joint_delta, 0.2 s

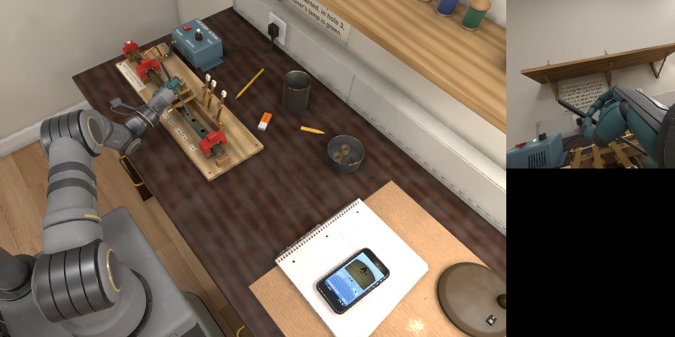R joints -69 78 -9 71 56 -77 36, 461 482 115, 71 69 -18, 64 -51 57, 0, tips 15 30 91, 16 44 92, 6 37 53. Torso joints 551. Base. Camera 157 -303 884, 33 45 -83, 80 -60 0

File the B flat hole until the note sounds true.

R503506498512494492518500t503515492i503485488m500500500
